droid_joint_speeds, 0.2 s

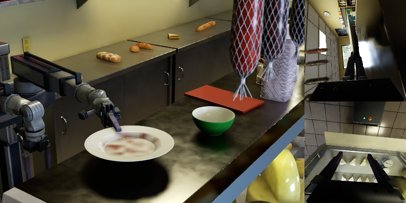R joints 0 18 21 0 -90 0, 490 -170 1094, 0 0 -100, 0 100 0, 80. L joints -13 80 80 75 -21 14, 797 -83 1310, 83 -54 -9, -8 6 -100, 3. Torso joints 843. Camera 1656 -1100 1916, -54 76 -36, 81 58 1

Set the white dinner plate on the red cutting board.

[0.00, 0.000, 0.000, 0.00, 0.00, 0.00, 0.00, 0.00, 0.000, 0.000, 0.00, 0.00, 0.00, 1.00, 0.000]
